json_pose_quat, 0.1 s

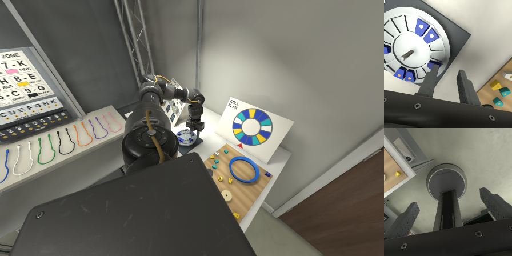R 305 -89 332, 0 0 -100, 0 -100 0, 110. L 347 648 102, 0 0 -100, 63 -78 0, 34. Base. Head 67 41. Camera 84 76 719, 29 69 -66, 92 -39 0
{"right": {"position": [0.305, -0.089, 0.332], "rotation": [0.000, -1.000, 0.001, 0.000], "gripper": 0.110}, "left": {"position": [0.347, 0.648, 0.102], "rotation": [0.001, 0.943, 0.332, -0.001], "gripper": 0.034}, "base": [0.000, 0.000, 0.000], "head": [1.170, 0.718]}

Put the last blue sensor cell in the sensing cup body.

{"right": {"position": [0.304, -0.088, 0.332]}, "left": {"position": [0.390, 0.593, 0.096], "rotation": [0.004, 0.950, 0.311, 0.002]}}
